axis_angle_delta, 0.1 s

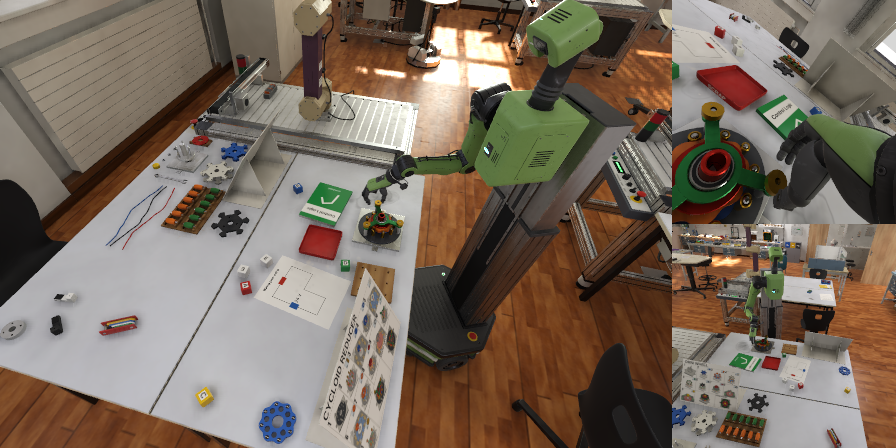R 378 -255 808, -1 0 -100, 95 -31 -1, 41, tips 5 12 124, 23 66 125, 6 69 126, -10 40 66. Base. Camera 747 723 1789, -14 -66 -74, -98 17 3

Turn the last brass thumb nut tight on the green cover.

position: 0.5 0.0 0.1; rotation: 0.38 -0.88 -0.29 0.6; gripper: 2.6; thumb: 1.3 1.7 -0.1; index: 0.1 0.3 0.0; middle: 0.0 -0.1 0.0; ring: 0.0 0.0 0.0
base: 0.0 0.0 0.0
